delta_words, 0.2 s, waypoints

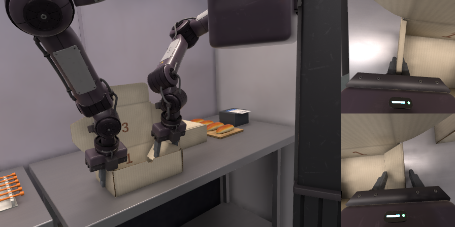R -42 313 862, -22 93 31, 82 0 58, 60. L -222 345 727, -20 94 27, 81 0 59, 10. Base. Camera 367, -1 20 98, 100 7 0

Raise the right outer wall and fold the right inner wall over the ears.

R right 5 down 16 away 4 tipaway 0 close 1 L left 1 down 4 away 2 tipaway 2 tipleft 1 close 1 B500500500
